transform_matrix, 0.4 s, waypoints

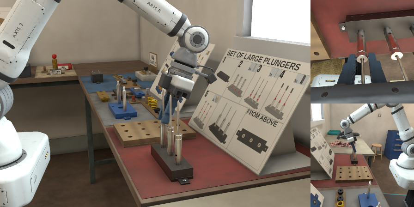R 518 -7 110, -37 -7 -93, 19 -98 0, 21. Camera 403 -899 392, 10 96 -26, 99 -11 -2
matrix: 0.910 0.188 -0.368 0.518 0.174 -0.982 -0.072 -0.007 -0.375 0.001 -0.927 0.110; gripper: 0.021

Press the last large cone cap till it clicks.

matrix: 0.911 0.188 -0.368 0.516 0.174 -0.982 -0.071 -0.007 -0.375 0.001 -0.927 0.113; gripper: 0.034
